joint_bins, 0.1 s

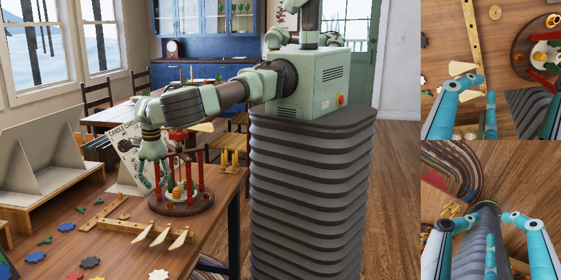R joints 114 69 -99 119 -117 120 -16, 388 -350 356, 0 0 -100, -90 -43 0, 44, tips 0 -30 146, 26 15 147, -26 15 147. L joints 96 96 -110 123 -125 90 -42, 295 476 180, 4 -3 -100, 73 -68 5, 93, tips 0 118 122, 20 -11 146, -20 -11 147. Torso joints 484. Base. Camera -618 1187 672, 65 -70 -30, -74 -67 -3

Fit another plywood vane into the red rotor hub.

128 128 128 128 128 128 128 79 128 128 128 128 128 128 128 128 128 123 128 124 123 130 117 112 167 128 128 128 128 128 128 128 128 128 128 128 128 128
